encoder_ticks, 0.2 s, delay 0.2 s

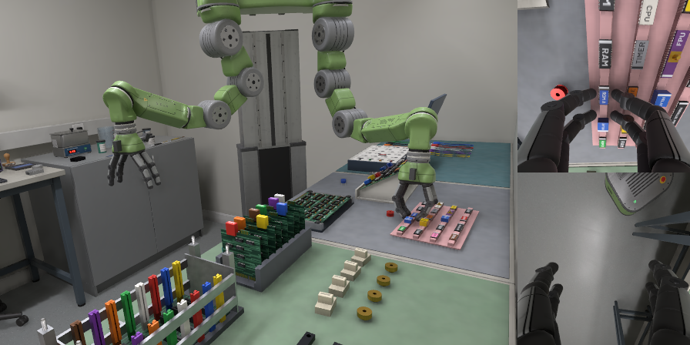R joints 65 -30 74 69 121 147 0, 228 -519 141, 0 0 -100, 57 82 0, 126, tips 18 -74 147, 18 74 147, -18 74 147, -18 -74 147. L joints 12 -2 27 76 146 120 -12, 498 254 23, 9 -11 -99, 77 64 0, 20, tips 18 18 146, 18 -19 146, -18 -18 146, -18 18 146. Torso joints 820. Base. Camera 1348 -353 425, -95 19 -26, 21 98 -6
2792,1703,2887,2828,3423,3717,2052,126,18,-74,147,18,74,147,-18,74,147,-18,-74,147,2185,2023,2360,2912,3711,3415,1908,20,18,18,146,18,-19,146,-18,-18,146,-18,18,146,820,0,0,2048

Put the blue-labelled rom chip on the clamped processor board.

2790,1703,2887,2828,3422,3717,2053,126,18,-74,147,18,74,147,-18,74,147,-18,-74,147,2184,2025,2356,2909,3715,3408,1912,10,18,13,146,18,-13,146,-18,-13,146,-18,13,146,820,0,0,2048
